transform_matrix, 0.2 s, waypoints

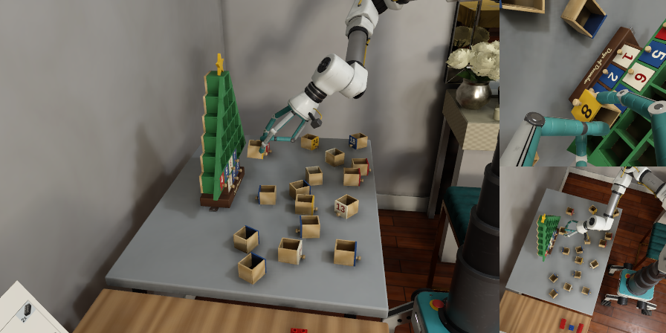R 622 -155 114, 64 1 -77, 77 3 64, 44, tips 0 30 179, 26 12 201, -24 12 201. Camera 515 976 653, 12 -88 -47, -99 -12 -5
matrix: -0.033 0.769 0.639 0.622 0.999 0.032 0.014 -0.155 -0.010 0.639 -0.769 0.114; gripper: 0.044; thumb: 0.000 0.030 0.179; index: 0.026 0.012 0.201; middle: -0.024 0.012 0.201

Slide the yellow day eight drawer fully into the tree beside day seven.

matrix: -0.055 0.760 0.647 0.642 0.998 0.053 0.023 -0.165 -0.017 0.647 -0.762 0.111; gripper: 0.029; thumb: 0.000 0.029 0.180; index: 0.018 0.010 0.200; middle: -0.016 0.010 0.199
